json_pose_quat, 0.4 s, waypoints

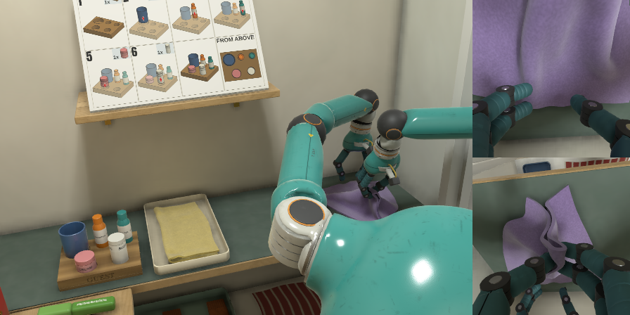R 526 90 89, 35 12 -93, -43 90 -5, 0, tips 0 -2 142, 12 14 145, -12 12 147. L 682 151 50, -1 12 -99, -48 87 11, 41, tips 0 30 146, 12 -29 147, -12 -29 147. Base. Camera -610 146 703, 88 25 -42, 24 -97 -6
{"right": {"position": [0.526, 0.090, 0.089], "rotation": [0.186, -0.222, 0.957, 0.018], "gripper": 0.000, "thumb": [0.000, -0.002, 0.142], "index": [0.012, 0.014, 0.145], "middle": [-0.012, 0.012, 0.147]}, "left": {"position": [0.682, 0.151, 0.050], "rotation": [0.011, -0.245, 0.968, 0.057], "gripper": 0.041, "thumb": [0.000, 0.030, 0.146], "index": [0.012, -0.029, 0.147], "middle": [-0.012, -0.029, 0.147]}, "base": [0.000, 0.000, 0.000]}

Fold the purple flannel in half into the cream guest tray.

{"right": {"thumb": [0.000, 0.016, 0.131], "index": [0.012, 0.003, 0.140], "middle": [-0.012, -0.008, 0.137]}, "left": {"position": [0.684, 0.152, 0.029], "rotation": [0.017, -0.254, 0.966, 0.039], "gripper": 0.042, "thumb": [0.000, 0.031, 0.145], "index": [0.012, -0.028, 0.147]}}
